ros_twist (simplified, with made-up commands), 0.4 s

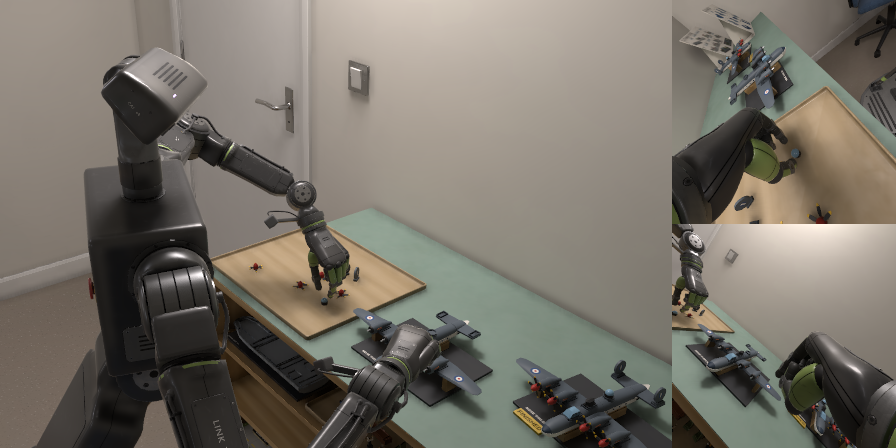R 440 -134 159, 45 47 -76, 55 53 65, 0, tips 21 44 80, 18 48 124, 6 44 74, -10 40 66, -22 38 59. L 416 313 44, 0 0 -100, -38 92 0, 15, tips 15 -26 124, 15 -67 125, 6 -44 74, -10 -40 66, -21 -39 60. Base. Camera -28 -1123 969, 28 85 -45, 95 -31 1

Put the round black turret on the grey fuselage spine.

right_twist: {linear: {x: 0.000, y: 0.000, z: 0.000}, angular: {x: 0.00, y: 0.00, z: 0.00}}
right_gripper: {position: 0.000}
right_thumb: {thumb_x: 0.000, thumb_y: 0.000, thumb_z: 0.000}
right_index: {index_x: 0.000, index_y: 0.000, index_z: 0.000}
right_middle: {middle_x: 0.000, middle_y: 0.000, middle_z: 0.000}
right_ring: {ring_x: 0.000, ring_y: 0.000, ring_z: 0.000}
right_little: {little_x: 0.000, little_y: 0.000, little_z: 0.000}
left_twist: {linear: {x: -0.001, y: 0.001, z: -0.013}, angular: {x: 0.00, y: 0.00, z: -0.02}}
left_gripper: {position: 0.015}
left_thumb: {thumb_x: 0.000, thumb_y: 0.000, thumb_z: 0.000}
left_index: {index_x: 0.000, index_y: 0.000, index_z: 0.000}
left_middle: {middle_x: 0.000, middle_y: 0.000, middle_z: 0.000}
left_ring: {ring_x: 0.000, ring_y: 0.000, ring_z: 0.000}
left_little: {little_x: 0.000, little_y: 0.000, little_z: 0.000}
cmd_vel: {linear: {x: 0.000, y: 0.000}, angular: {z: 0.000}}
